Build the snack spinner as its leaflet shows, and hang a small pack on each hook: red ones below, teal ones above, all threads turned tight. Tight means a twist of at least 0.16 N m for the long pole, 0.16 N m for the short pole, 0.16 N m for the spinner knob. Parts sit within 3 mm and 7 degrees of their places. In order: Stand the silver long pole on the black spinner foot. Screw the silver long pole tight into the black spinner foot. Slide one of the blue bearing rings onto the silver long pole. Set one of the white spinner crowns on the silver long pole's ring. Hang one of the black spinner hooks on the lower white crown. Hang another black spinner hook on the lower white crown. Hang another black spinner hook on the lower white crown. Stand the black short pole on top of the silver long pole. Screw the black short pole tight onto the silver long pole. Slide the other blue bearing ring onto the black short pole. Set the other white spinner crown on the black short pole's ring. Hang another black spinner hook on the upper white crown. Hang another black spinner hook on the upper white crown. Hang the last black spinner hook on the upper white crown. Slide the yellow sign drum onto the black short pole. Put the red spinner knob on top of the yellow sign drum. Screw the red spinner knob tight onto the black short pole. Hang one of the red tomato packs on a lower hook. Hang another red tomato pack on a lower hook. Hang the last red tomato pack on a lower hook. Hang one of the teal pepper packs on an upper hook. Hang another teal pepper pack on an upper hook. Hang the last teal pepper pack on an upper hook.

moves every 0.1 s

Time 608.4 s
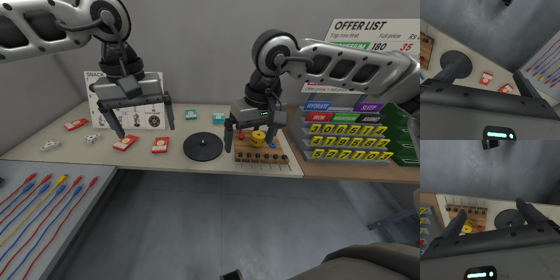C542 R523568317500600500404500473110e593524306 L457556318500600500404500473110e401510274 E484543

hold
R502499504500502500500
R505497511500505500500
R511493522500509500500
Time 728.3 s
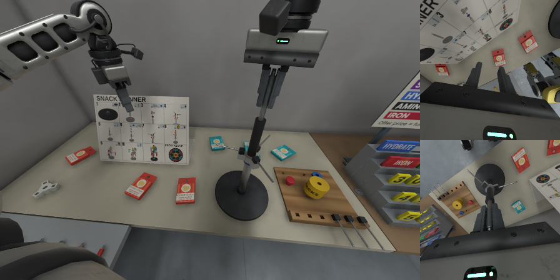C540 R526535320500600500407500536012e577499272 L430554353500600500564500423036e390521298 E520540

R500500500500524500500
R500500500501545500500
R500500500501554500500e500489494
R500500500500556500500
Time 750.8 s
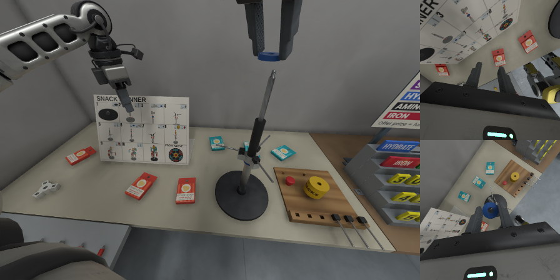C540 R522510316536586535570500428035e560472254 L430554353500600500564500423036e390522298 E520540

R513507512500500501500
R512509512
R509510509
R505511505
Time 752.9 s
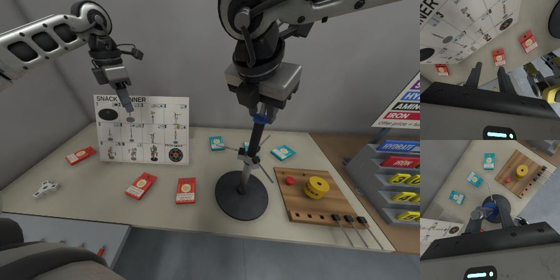C540 R527542321536587535570500428049e567482263 L430554353500600500564500423036e389522298 E520540

hold
R500500500
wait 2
R498496498 L493506498500493499503
R496491495 L484513495501485499500
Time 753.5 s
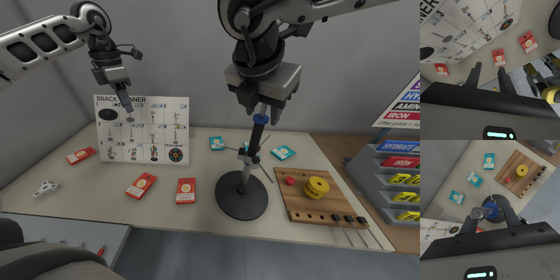C540 R527542320536587535570500428051e567481263 L429555353500600500568500426039e388522297 E520540

R493488486499499500500 L470522490502473499500
R493488475499499501500e502489487 L459530487503462498500
R501493466497500503500e514489483 L453535485504457498500
R511497460494501506500 L451536485505455499500
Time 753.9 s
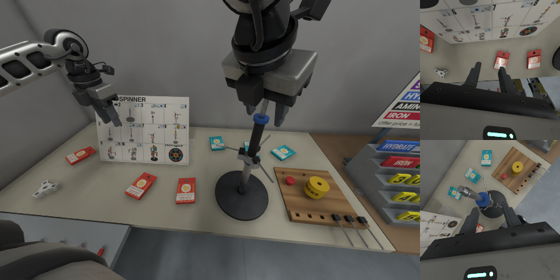C540 R525537310533588533570500429051e570477258 L412567348502600505596500470039e379530283 E520540

R523500460492502508500 L450536485505454500500
R530501461491503509500 L450537485504454500500
R532501462490503509500 L449537484504454501500e491512464
R532500462490502509500 L449536484504454503500e494511470
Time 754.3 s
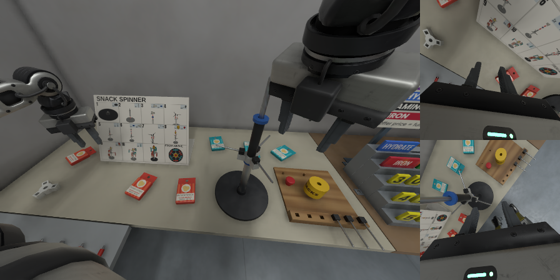C540 R537537293522595521568500426051e588480247 L389584341496599511592500540039e372535266 E520540

R534500463491502509500 L449536484504454503500e496507475
R535500465492502509500 L449536483503454504500e498505482
R536500466492502508500 L448536482502454504500
R536499466492502507500 L449536482502455505500
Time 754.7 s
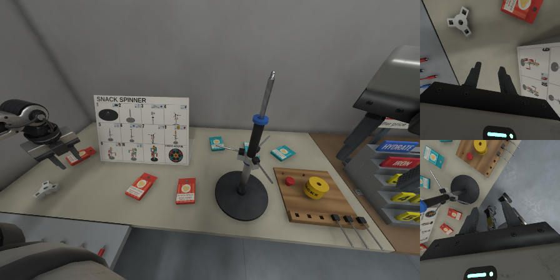C540 R552538277510599509566501424051e606489232 L366601333483598508543500590039e371538258 E520540

R536499468493501506500 L450536481501456505500
R534498472494500506500 L455532483501459505500e501501510
R526498480496501504500 L466524488500469504500
R516499487497501502500 L479514493500480502500
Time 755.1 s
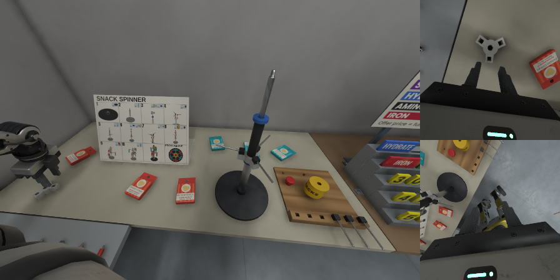C540 R566536265501600502564501424051e616500217 L347614326475597496484500599039e371537261 E520540

R508500494498500501500 L490507497500490501500
hold
hold
R500500500
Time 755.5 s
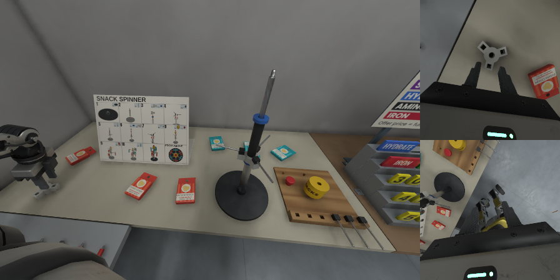C540 R568536263500600500564500424051e617502215 L344616325475597494476500597039e372537262 E520540

hold
L500504500
L501510500
L501517500500501500500
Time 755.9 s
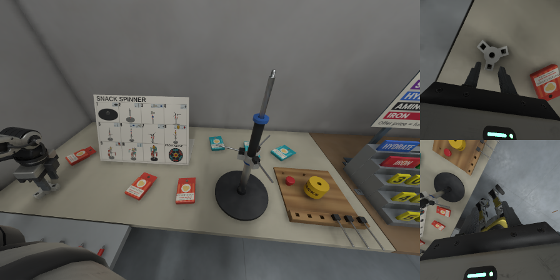C540 R568536263500600500564500424051e617502215 L345619325475597494476500597039e372537263 E520540

L501521500
L501516500
L501508500
L500503500
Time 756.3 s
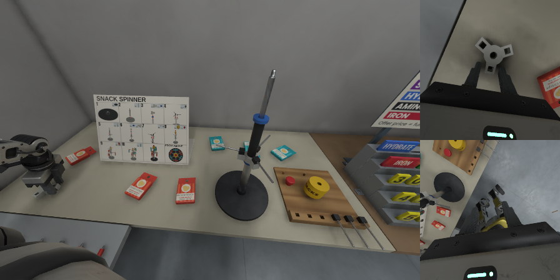C540 R568536263500600500564500424051e617502215 L345625325475597494477500597039e373536267 E520540

hold
L500500500
L500500500500500500461
hold
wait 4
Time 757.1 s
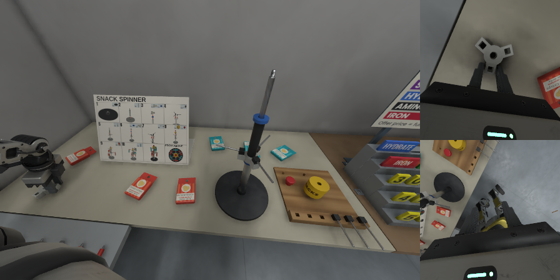C540 R568536263500600500564500424051e617502215 L345625325475597494477500597019e373536267 E520540

hold
hold
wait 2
L501493500500501500500
L505486499500502500500
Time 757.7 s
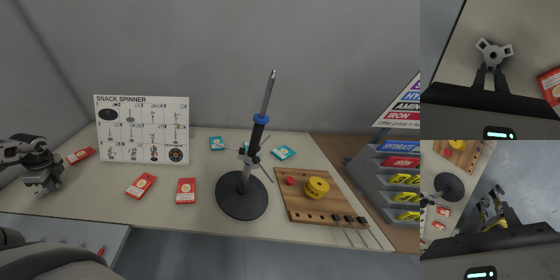C540 R568536263500600500564500424051e617502215 L345623325475597494478500597019e372537266 E520540

L520479497500506500500
L536472496500511500500
L546467495500515500500
L550466494500516500500
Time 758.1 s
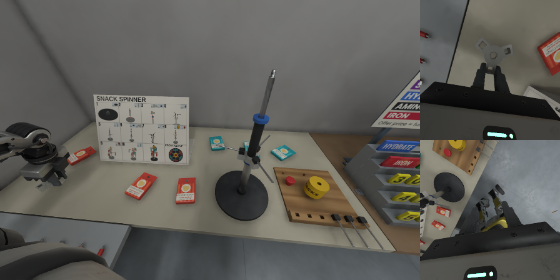C540 R568536263500600500564500424051e617502215 L362610323474597500496499600019e371536256 E520540

L551466494499516500500
L552467493499516500500
L553467494499517499500e500503496
L553466494499517499500
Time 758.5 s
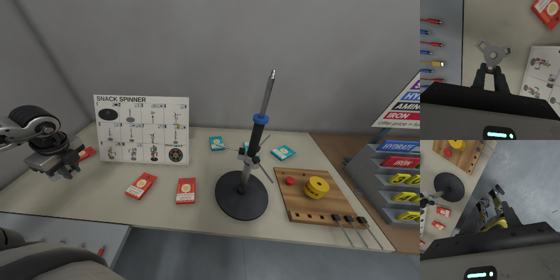C540 R568536263500600500564500424051e617502215 L385595320474596506521500598019e370536251 E520540

L552466494500516499500
L553467494499516500500
L553467494499517500500
L553467494499517499500
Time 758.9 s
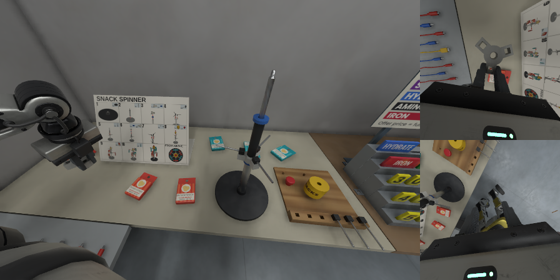C540 R568536263500600500564500424051e617502215 L408580318476596512545500589019e371535258 E520540

L554467494499517499500
L554467494499518500500
L554466494499520500500
L554466494499521499500
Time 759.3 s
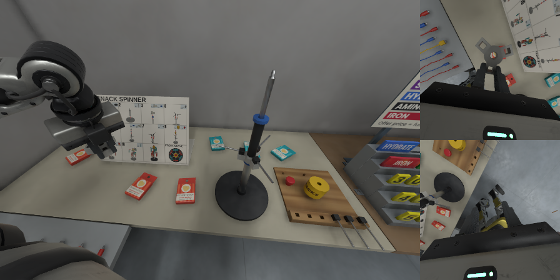C540 R568536263500600500564500424051e617502215 L431565315480596518568500573019e376531277 E520540

L554466494499522499500e528477551
L554466494499524500500e532471548
L554466495499527500500e537469543
L555466494499529499500e539463533
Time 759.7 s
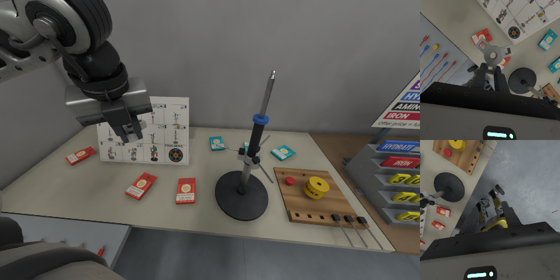C540 R568536263500600500564500424051e617502215 L455550312489596524591501542019e390520298 E520540

L556466494499529499500e539457523
L555466493500529499500e539456514
L555466493500530500500e540460510
L555466493500531500500e542468510
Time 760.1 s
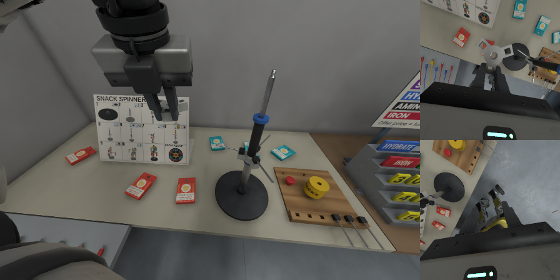C540 R568536263500600500564500424051e617502215 L479534309500596526600501498019e407501306 E520540

L555466493499530499500e544476510
L555466493499530499500e545480509
L555466493500530499500e543476501
L554467493500527499500e542476495
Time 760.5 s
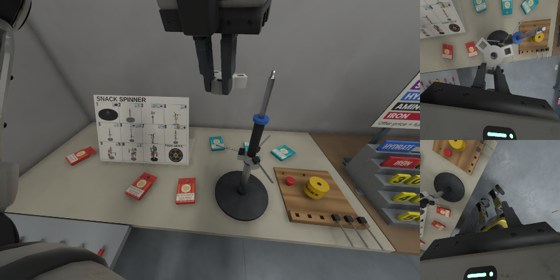C540 R568536263500600500564500424051e617502215 L503519306512597523589500454019e427490308 E520540

L551469495e545479492
L545473498e544482490
L526484500501498500500e527489493
L508495500
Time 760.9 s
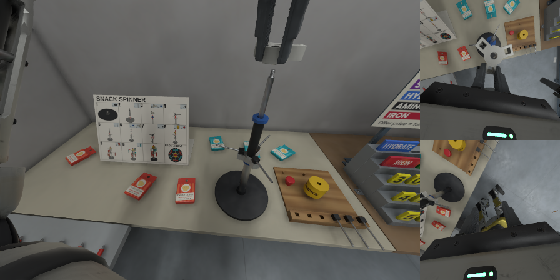C540 R568536263500600500564500424051e617502215 L518510305512597522585501448019e444482305 E520540

hold
hold
L501501503
L503503507
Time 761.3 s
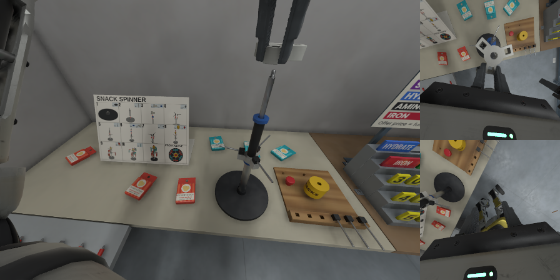C540 R568536263500600500564500424051e617502215 L519510306513597522586501448019e445482305 E520540

L506505512
L508506516500500499500
L508508515
L506509513
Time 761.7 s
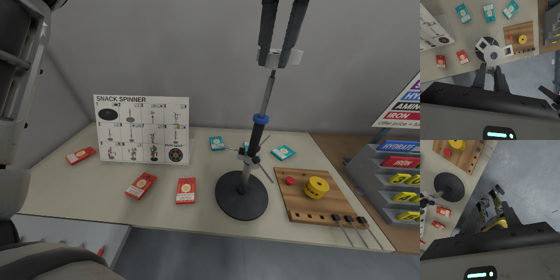C540 R568536263500600500564500424051e617502215 L522513312514597522586500449019e447485307 E520540

L504510508500500500500
L501511503
L500512501
L500514500
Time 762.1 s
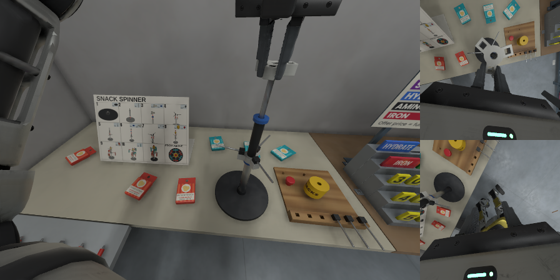C540 R568536263500600500564500424051e617502215 L523518314514597522586500449019e447487309 E520540

L500519499
L500525500
L500528500
L500530500
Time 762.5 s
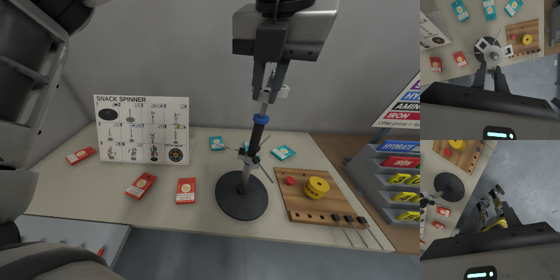C540 R568536263500600500564500424051e617502215 L523530314514597522586500449019e445491311 E520540

L500530500
L500528500
L500520500
L500510500
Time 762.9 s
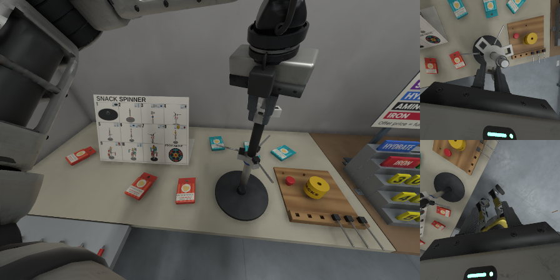C540 R568536263500600500564500424051e617502215 L523540314514597522586500449019e445496314 E520540

L500504499
hold
hold
L500500500499500500500
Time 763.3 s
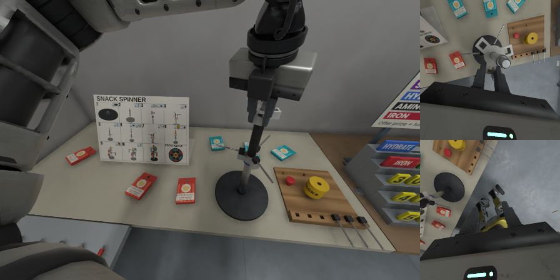C540 R568536263500600500564500424051e617502215 L523541313514597522586500449019e445496315 E520540

hold
L500500500500500500517
hold
hold
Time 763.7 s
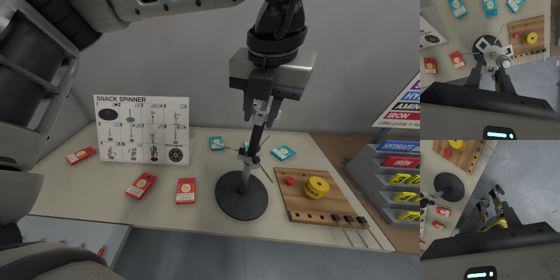C540 R568536263500600500564500424051e617502215 L523541313514597522586499449036e445496315 E520540

hold
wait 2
R503507503500498500478 L499495499
R506516507500495500500 L498489498
R511530512500491500500e505512500 L495482497500499500500
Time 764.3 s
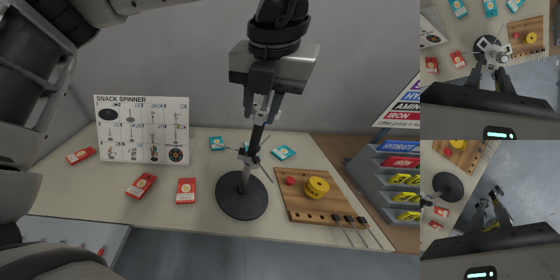C540 R570541266500600500569500427029e618504215 L522537313514597522586499449036e444495314 E520540

R516541518501488499500e506516501 L491478498500497500500
R519548521501486499500e507520503 L481484504501493500500
R519551521501485500500 L470495511501489499500
R519551522501484500500 L461504518501486499500e464502496
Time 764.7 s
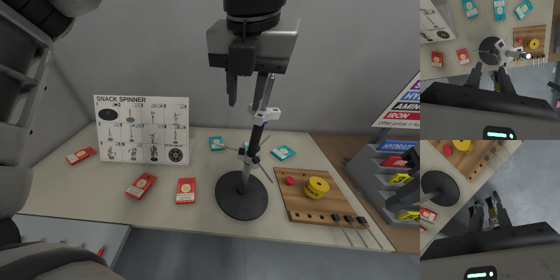C540 R578563274500600500583500444029e621512217 L511532316512596525592499460036e437493312 E520540

R520551523501484499500 L456509521502484500500
R520552523501485499500 L455511522503483500500
R520552522501485499500 L455512523503482500500
R520551522502484500500e500513513 L454512523502482500500
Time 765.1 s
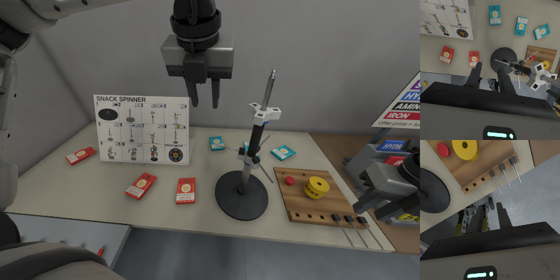C540 R587586284501600501594500465029e622520221 L491537326505595531599499486036e420497310 E520540

R520551522502484500500 L454512522502482500500
R519549522502485499500 L454512522503482500500
R517545520501487499500 L454512522503483501500
R513533515501490500500 L454511522502483501500
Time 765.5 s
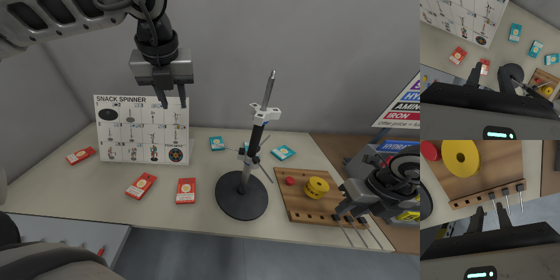C540 R594607293501600502599500486029e621526229 L471543336496594535599499513036e405505306 E520540

R509520510501494500500 L454511522502482501500
R504509505501497500500 L454511521502482501500e477514486
L453511521503482502500e479513486
R500500501 L454511521503482502500e482514488
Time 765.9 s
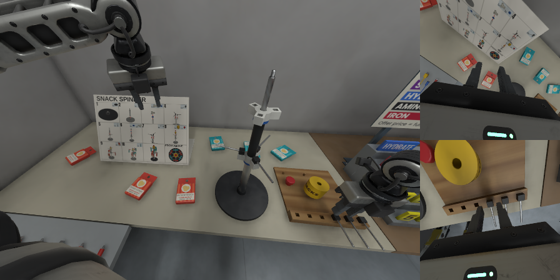C540 R596610295500600503600500490029e621529231 L450548346485592535592500540036e394512300 E520540

L454512521502483501500e485515489
L456511521502484502500e487513490
L460510518502485502500e491509492
L470507513502488501500
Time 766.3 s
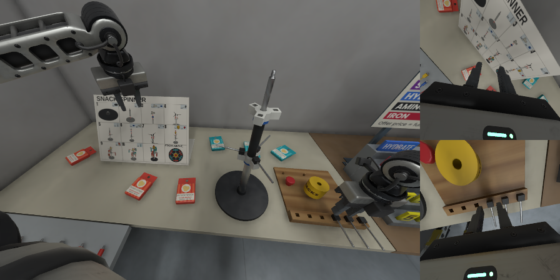C540 R596611295500600503600500490029e621528231 L431553354475591533579500561036e388517295 E520540

L481504508501493501500
L492502504500497501500
hold
hold
hold
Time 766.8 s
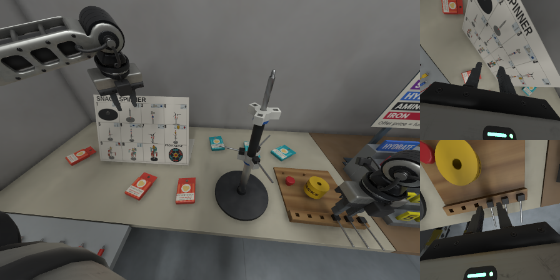C540 R596610295500600503600500490029e621529231 L428553356473591532577500564036e387518295 E520540

R500504500
R500510499
R500517498500501500500
R500521498e499505504
